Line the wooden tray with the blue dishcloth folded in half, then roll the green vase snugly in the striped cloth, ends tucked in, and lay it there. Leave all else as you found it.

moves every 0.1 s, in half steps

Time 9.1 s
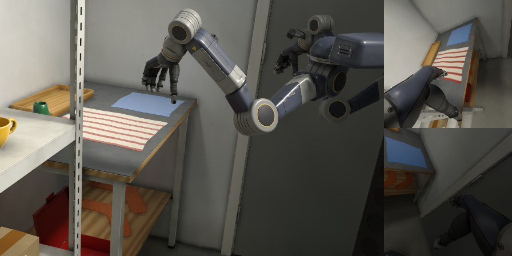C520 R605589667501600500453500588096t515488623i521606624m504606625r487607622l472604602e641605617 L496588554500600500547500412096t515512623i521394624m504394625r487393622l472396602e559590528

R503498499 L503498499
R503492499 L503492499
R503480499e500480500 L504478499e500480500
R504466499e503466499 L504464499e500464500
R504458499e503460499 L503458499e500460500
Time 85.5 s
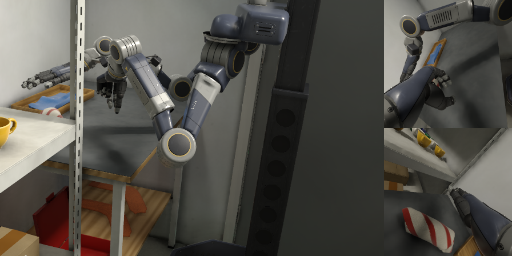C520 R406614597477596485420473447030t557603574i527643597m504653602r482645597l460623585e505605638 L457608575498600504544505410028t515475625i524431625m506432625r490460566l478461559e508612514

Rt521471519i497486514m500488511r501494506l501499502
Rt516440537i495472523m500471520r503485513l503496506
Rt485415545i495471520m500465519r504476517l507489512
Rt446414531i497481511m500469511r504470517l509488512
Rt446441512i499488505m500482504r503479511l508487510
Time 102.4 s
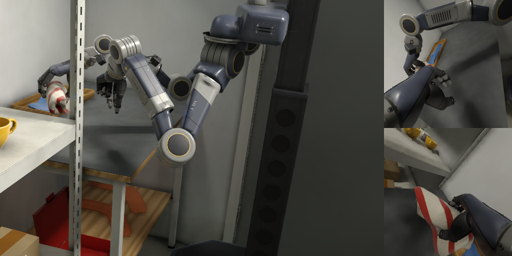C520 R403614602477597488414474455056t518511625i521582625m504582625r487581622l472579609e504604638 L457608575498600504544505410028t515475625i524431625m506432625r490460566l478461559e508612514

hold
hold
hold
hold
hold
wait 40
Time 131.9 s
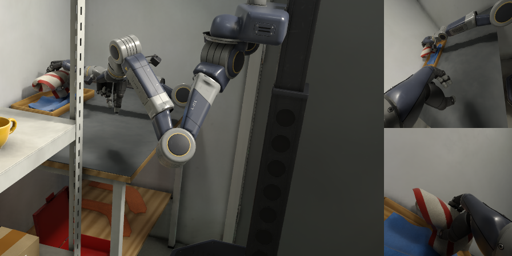C520 R382621675427566516435425514056t518511625i521582625m504582625r487581622l472579609e511616649 L457608575498600504544505410028t515475625i524431625m506432625r490460566l478461559e508612514

R532532498495500482500
R525532500494500479500
R515528500495500475500
R506520502496500473500
R499516502493500475500
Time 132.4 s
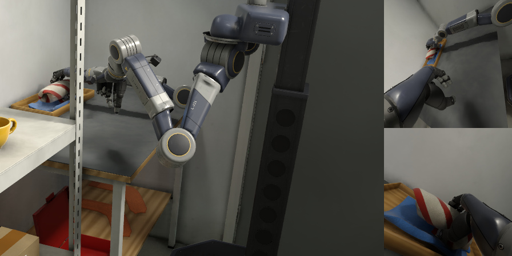C520 R386630675444582513420442517056t517511625i521582625m504582625r487581622l472579609e513617651 L457608575498600504544505410028t515475625i524431625m506432625r490460566l478461559e508612514

R495514503493500475500
R491512503494500473500
R488510505495500475500t500529495
R495504503496500486500t499523497i500489499m501493499r501498500l500501500
R501498503t498508499i500498500m500499500r501502500l500506501
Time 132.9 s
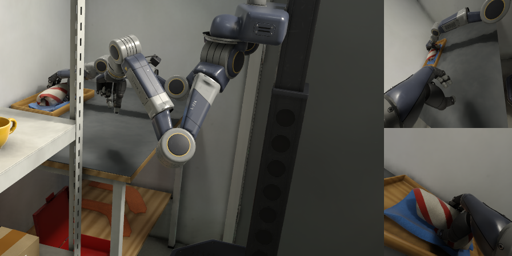C520 R384634675461591509411460520057t517510625i521582625m504582625r487581622l472580609e504609652 L457608575498600504544505410028t515475625i524431625m506432625r490460566l478461559e508612514

Rt498494500i500507500m500508500r501509500l500511500
Rt498492500i500508500m500508500r500510500l501508500
Rt498492500i500508500m500507500
Rt499496500i500503500m500502500r500502500l500503499
Rt500499500
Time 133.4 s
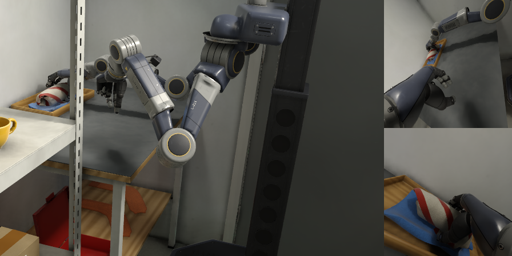C520 R384633675460591509411459520074t515503625i521591625m504591625r487591622l473590609e504609652 L457608575498600504544505410028t515475625i524431625m506432625r490460566l478461559e508612514

Rt500496500i500504500m500504500r500504500l499507497
Rt500493500i500507500m500507500r500507500l499507497
hold
hold
hold
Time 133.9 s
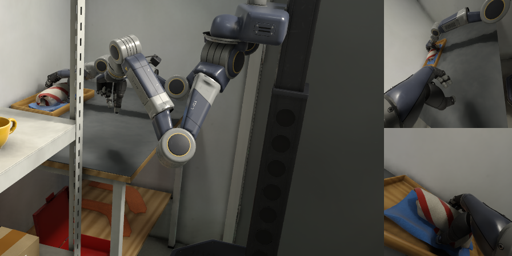C520 R384633675460591509411459520086t515496625i521598625m504598625r488598622l472597606e504609652 L457608575498600504544505410028t515475625i524431625m506432625r490460566l478461559e508612514

Rl500502499
hold
hold
R508462501t500499499
R518426497e494490486
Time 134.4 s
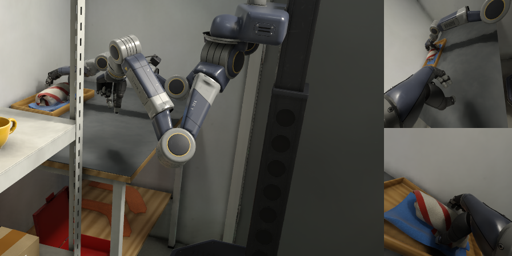C520 R385628675460591509411459520087t515496624i521598625m504598625r488598622l473597606e504609652 L457608576498600504544505410028t515475625i524431625m506432625r490460566l478461559e508612514

R532412491
R549416486499500497500
R569430482499498496500
R583448478500498494500
R590458474498500493500
